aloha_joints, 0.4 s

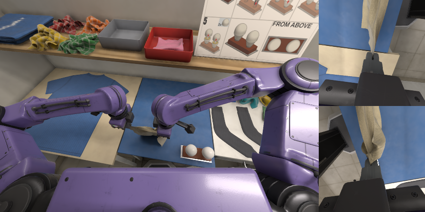R joints 109 27 81 133 -50 -93 53, 280 -24 222, 0 0 -100, 98 -20 0, 2. L joints 86 59 99 142 -48 -117 21, 314 151 222, 0 0 -100, -98 19 0, 2. Torso joints 754. Base. Head 0 57. Camera 120 0 696, 54 0 -84, 0 -100 0
[1.495, 1.022, 1.725, 2.475, -0.840, -2.037, 0.369, 0.02, 1.908, 0.463, 1.405, 2.320, -0.871, -1.629, 0.924, 0.02, 0.754, 0.000, 0.000, 0.000, 0.000, 1.001]

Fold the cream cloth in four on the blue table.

[1.528, 1.041, 1.735, 2.474, -0.791, -2.051, 0.360, 0.05, 1.936, 0.486, 1.420, 2.332, -0.829, -1.641, 0.916, 0.05, 0.754, 0.000, 0.000, 0.000, 0.002, 1.002]
